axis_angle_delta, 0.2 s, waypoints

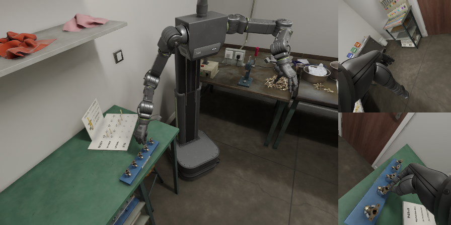R 340 -543 96, 0 0 -100, 64 -77 0, 0, tips 13 32 105, 14 45 106, 5 37 61, -8 34 54, -18 33 49. L 524 221 316, 0 0 -100, -100 0 0, 81, tips 13 10 103, 18 -89 104, 3 -90 105, -11 -90 102, -24 -88 86. Base. Camera 1047 -675 880, -71 30 -64, 44 90 -6

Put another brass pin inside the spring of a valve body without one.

right position: 0.0 0.1 -1.4; thumb: 0.0 0.2 -0.1; index: 0.0 -0.1 -0.1; middle: 0.0 0.0 0.0; ring: 0.0 0.0 0.0; little: 0.0 0.0 0.0
left position: 0.0 0.0 0.0
base: 0.0 0.0 0.0
